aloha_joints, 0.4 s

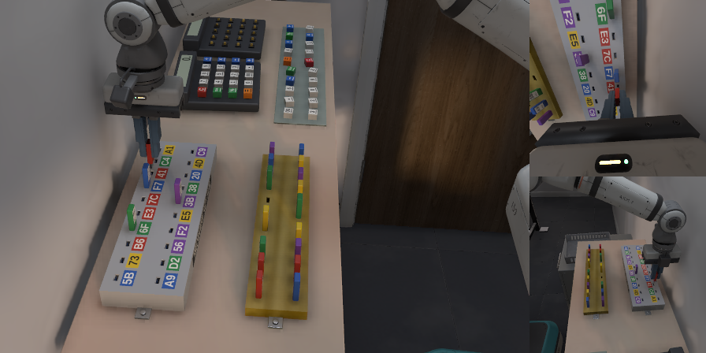R joints 2 54 60 0 66 85, 758 -19 50, 0 0 -100, 100 5 0, 7. Torso joints 452. Camera 498 773 636, 8 -78 -62, -99 -12 3
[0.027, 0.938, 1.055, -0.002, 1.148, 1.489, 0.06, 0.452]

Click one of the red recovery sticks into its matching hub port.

[0.027, 0.946, 1.060, -0.002, 1.131, 1.489, 0.00, 0.452]
